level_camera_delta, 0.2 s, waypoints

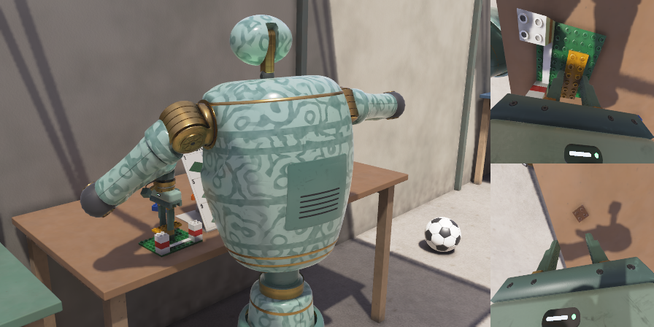R 315 583 1889, 0 100 -1, -70 0 72, 50. L -257 633 1497, -1 100 0, -69 -1 72, 31. Base. Camera 692, 0 28 96, 100 1 0

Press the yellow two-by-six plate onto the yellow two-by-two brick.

R499501500499500500500 L500500500500500500519 B500500500
